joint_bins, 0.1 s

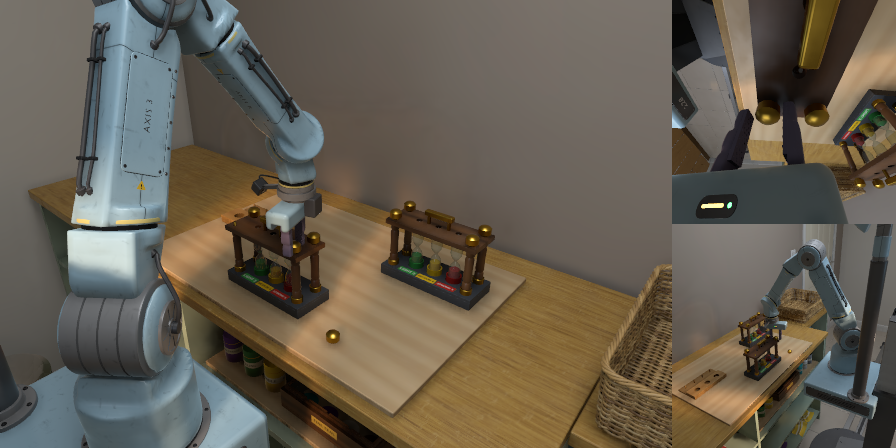R joints -37 21 -31 126 8 43 54, 436 77 167, 0 1 -100, 95 30 0, 36. Torso joints 571. Base. Camera -135 -514 614, 67 59 -45, 65 -76 -1

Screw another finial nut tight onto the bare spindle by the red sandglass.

135 126 140 129 120 126 94 129 128 128 128 128
